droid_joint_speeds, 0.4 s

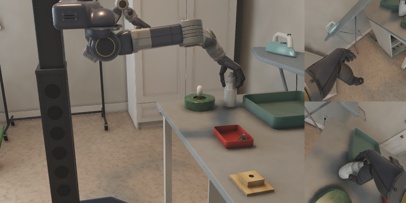R joints 3 95 -105 58 65 -71 82, 652 -13 905, 0 0 -100, 95 -31 0, 45, tips 16 19 124, 21 78 125, 4 79 125, -12 72 121, -27 74 110. L joints -90 -66 143 109 76 -109 -1, 349 448 1047, 0 0 -100, -100 0 0, 73, tips 15 -3 124, 21 -91 125, 4 -91 125, -12 -92 122, -28 -93 108. Torso joints 522. Base. Camera -3 -1386 1312, 20 93 -31, 98 -21 -2

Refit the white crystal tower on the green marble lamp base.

[0.13, 0.33, 0.17, 0.21, 0.25, -0.11, -0.32, 0.69, 0.000, 0.000, 0.000, 0.000, 0.000, 0.000, 0.000, 0.000, 0.000, 0.000, 0.000, 0.000, 0.000, 0.000, 0.000, 0.00, 0.01, 0.00, 0.00, 0.00, 0.00, 0.00, 0.23, 0.000, 0.000, 0.000, 0.000, 0.000, 0.000, 0.000, 0.000, 0.000, 0.000, 0.000, 0.000, 0.000, 0.000, 0.000, 0.002, 0.000, 0.000, 0.000]
